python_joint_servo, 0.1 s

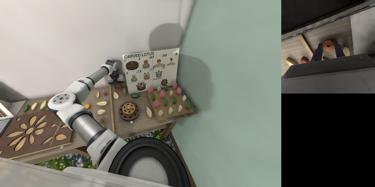R joints -70 90 97 81 90 80 150, 768 292 815, 6 2 -100, 31 -95 0, 36. Torso joints 599. Base. Camera 247 12 1387, 64 10 -76, 16 -99 0
arm.servo_j([-1.217, 1.580, 1.688, 1.420, 1.573, 1.404, 2.617])
arm.gripper.move(0.036)
torso.move(0.599)
base.move(0.000, 0.000, 0.000)

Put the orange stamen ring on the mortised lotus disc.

arm.servo_j([-1.222, 1.588, 1.681, 1.427, 1.567, 1.412, 2.616])
arm.gripper.move(0.031)
